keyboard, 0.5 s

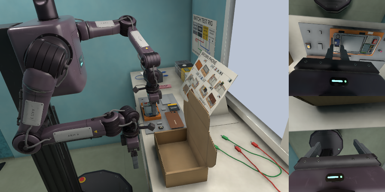R -97 642 663, 0 100 0, 17 0 -99, 110. L 3 588 927, 0 100 0, -12 0 99, 21. Base. Camera 1395, -4 47 88, 100 8 0

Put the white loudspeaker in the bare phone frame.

L> d5 r2 w2
